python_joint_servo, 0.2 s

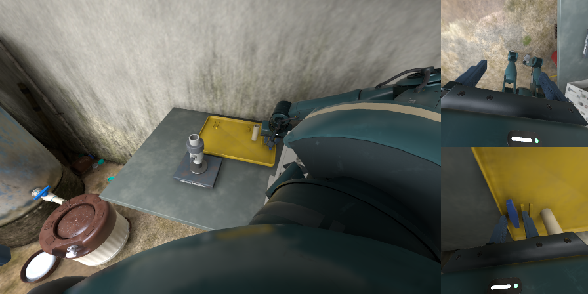R joints 89 99 -121 102 -120 51 76, 309 -596 816, 18 -29 -94, 84 54 0, 32. L joints 103 49 -77 129 -68 102 -97, 313 162 1096, 0 0 -100, 0 -100 0, 110. Torso joints 406. Base. Head -45 46. Camera 86 -57 1335, 49 -49 -72, -71 -71 0
right.servo_j([1.551, 1.730, -2.118, 1.781, -2.099, 0.895, 1.323])
right.gripper.move(0.032)
left.servo_j([1.802, 0.858, -1.344, 2.256, -1.193, 1.776, -1.686])
left.gripper.move(0.110)
torso.move(0.406)
base.move(0.000, 0.000, 0.000)
head.move(-0.784, 0.804)

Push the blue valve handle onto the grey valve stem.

right.servo_j([1.549, 1.729, -2.121, 1.778, -2.101, 0.889, 1.325])
